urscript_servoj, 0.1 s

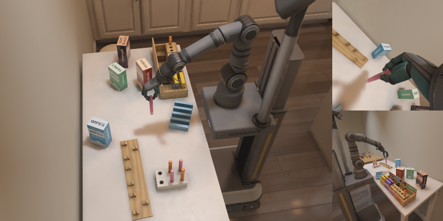R joints -7 -10 4 124 -12 29 19, 449 71 236, 1 0 -100, 100 1 1, 9, tips 13 29 105, 18 50 105, 3 51 106. Torso joints 575. Base. Camera 534 1112 1373, -9 -64 -76, -99 14 1
servoj([-0.1226, -0.1719, 0.0688, 2.1646, -0.2047, 0.5068, 0.3260])
rq_move(228)
set_thumb([0.013, 0.029, 0.105])
set_index([0.018, 0.050, 0.105])
set_middle([0.003, 0.051, 0.106])
set_torso([0.575])
set_base([0.000, 0.000, 0.0000])

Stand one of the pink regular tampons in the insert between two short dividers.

servoj([-0.1255, -0.2362, -0.1589, 2.2095, -0.0144, 0.5083, -0.0494])
rq_move(255)
set_thumb([0.013, 0.038, 0.102])
set_index([0.018, 0.046, 0.104])
set_middle([0.004, 0.046, 0.104])
set_base([0.000, 0.000, 0.0001])
